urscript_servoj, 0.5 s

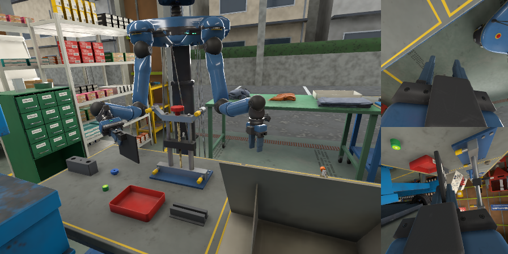R joints 19 12 98 53 -84 118, 598 -212 906, 55 65 -53, -76 65 0, 12. L joints 25 12 98 0 -108 -88, 469 397 803, 3 2 -100, -89 -46 -4, 44. Torso joints 633. Base. Camera 1414 137 1231, -95 -6 -31, -5 100 -4
servoj([0.3390, 0.2073, 1.7121, 0.9209, -1.4674, 2.0582]) # right
rq_move(223) # right
servoj([0.4334, 0.2123, 1.7093, -0.0031, -1.8886, -1.5284]) # left
rq_move(136) # left
set_torso([0.633])
set_base([0.000, 0.000, 0.0000])

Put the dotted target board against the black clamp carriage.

servoj([0.3398, 0.2050, 1.7178, 0.9228, -1.4686, 2.0588]) # right
rq_move(254) # right
servoj([0.4355, 0.2096, 1.7150, -0.0012, -1.8902, -1.5299]) # left
set_base([-0.001, 0.001, -0.0085])
